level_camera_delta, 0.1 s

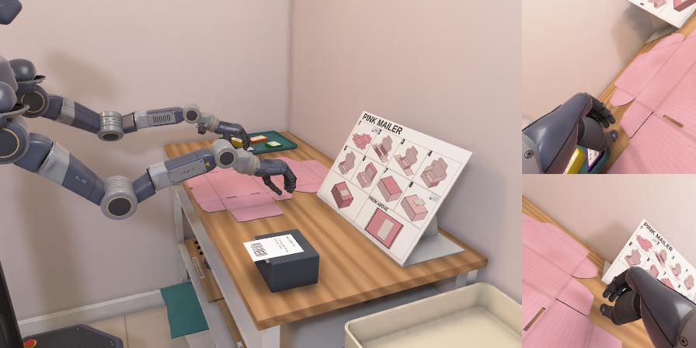R 66 522 1157, 37 92 15, 85 -40 33, 11, tips 15 34 124, 21 60 125, 4 60 125, -12 61 122, -28 62 109. L -77 523 1525, 36 92 14, -93 37 -4, 11, tips 15 -34 124, 21 -60 126, 4 -60 125, -12 -60 122, -28 -62 109. Base. Camera 1419, 0 38 93, 100 0 0

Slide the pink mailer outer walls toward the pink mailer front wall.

R505520503500500500499t500500500i500499500m500499500l500500500 L505520502500500500501t500500500i500501500m500501500r500499500l500500500 B500500500
